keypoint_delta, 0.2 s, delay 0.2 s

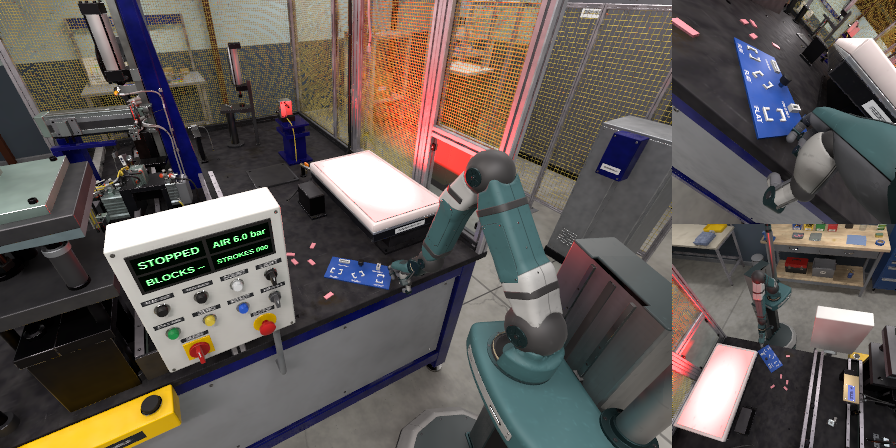R 210 870 833, 0 100 0, -43 0 90, 35, tips 15 12 111, 15 81 112, 7 44 74. Base. Camera 871, -1 58 81, 100 1 0

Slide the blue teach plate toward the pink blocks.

R494495500497500505500500496t501502500i501499500m500500500 B500500500
